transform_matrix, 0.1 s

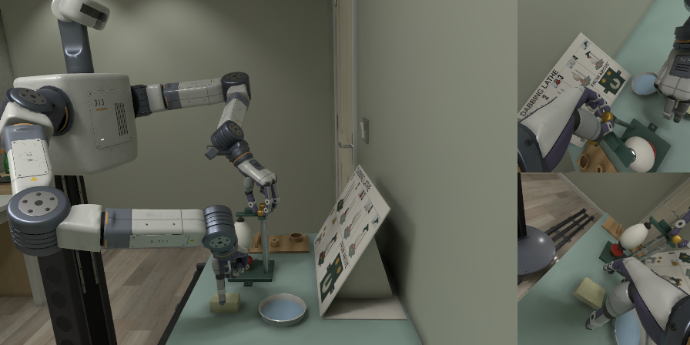R 508 -153 862, -1 0 -100, -20 98 0, 96, tips 15 -12 123, 24 106 124, 7 106 125, -10 40 67, -22 39 60. L 557 12 1001, 0 0 -100, -97 25 0, 16, tips 19 -32 124, 24 -64 126, 5 -62 125, -10 -43 55, -22 -42 51. Base. Camera 853 -913 1340, -30 93 -24, 95 29 -6
right matrix: -0.979 -0.202 -0.008 0.508 -0.202 0.979 0.001 -0.153 0.008 0.002 -1.000 0.862; gripper: 0.096; thumb: 0.015 -0.012 0.123; index: 0.024 0.106 0.124; middle: 0.007 0.106 0.125; ring: -0.010 0.040 0.067; little: -0.022 0.039 0.060
left matrix: -0.252 -0.968 0.002 0.557 -0.968 0.252 0.000 0.012 0.000 -0.002 -1.000 1.001; gripper: 0.016; thumb: 0.019 -0.032 0.124; index: 0.024 -0.064 0.126; middle: 0.005 -0.062 0.125; ring: -0.010 -0.043 0.055; little: -0.022 -0.042 0.051
base: 0.000 0.000 0.000

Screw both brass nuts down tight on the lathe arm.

right matrix: -0.979 -0.202 -0.008 0.508 -0.202 0.979 0.001 -0.153 0.008 0.003 -1.000 0.862; index: 0.024 0.105 0.124; middle: 0.007 0.107 0.125; little: -0.021 0.039 0.060
left matrix: -0.255 -0.967 0.002 0.556 -0.967 0.255 0.000 0.011 0.000 -0.002 -1.000 1.002; gripper: 0.022; thumb: 0.019 -0.028 0.124; index: 0.025 -0.068 0.126; middle: 0.005 -0.066 0.125; ring: -0.010 -0.044 0.055
